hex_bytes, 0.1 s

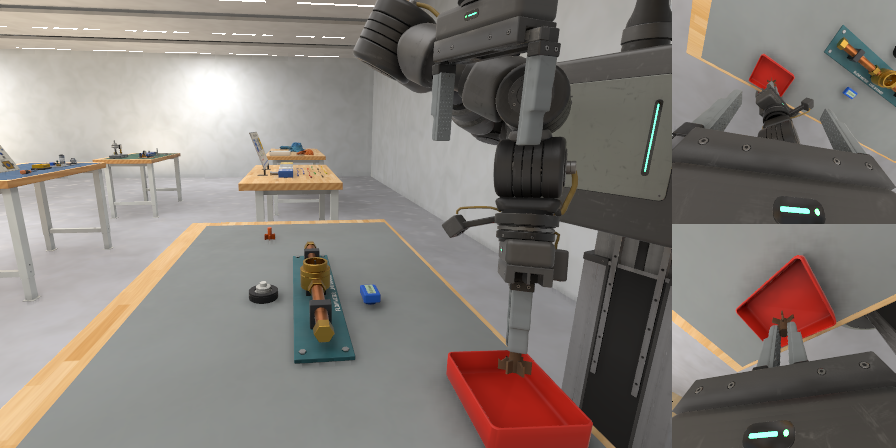R 220 247 411, -7 97 -24, 33 25 91, 12. L 149 2 407, 0 100 0, -41 0 91, 110. Base. Camera 331, 0 24 97, 100 -1 0

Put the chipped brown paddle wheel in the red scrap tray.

80081286D800800800F19800800800800800800000800800800
